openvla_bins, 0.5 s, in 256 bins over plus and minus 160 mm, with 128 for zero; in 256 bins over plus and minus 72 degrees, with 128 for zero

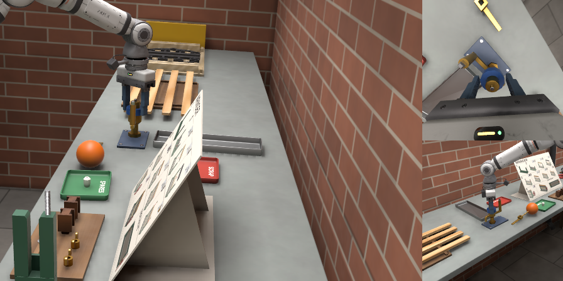R -222 -93 1853, -6 94 33, -80 -25 55, 59. Camera 636, 7 -94 -33

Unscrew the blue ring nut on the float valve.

128 128 128 128 128 128 97
